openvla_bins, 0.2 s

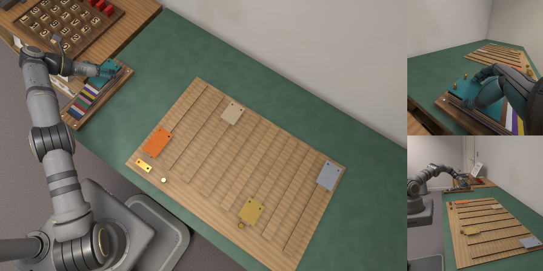R -346 -233 904, 34 -22 92, 88 41 -23, 49, tips 13 8 105, 18 65 105, 3 74 105. Base. Camera 1702, 4 -34 -94

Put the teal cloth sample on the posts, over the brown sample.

128 128 128 128 128 128 106 128 128 128 128 128 128 128 128 128 128 128 128
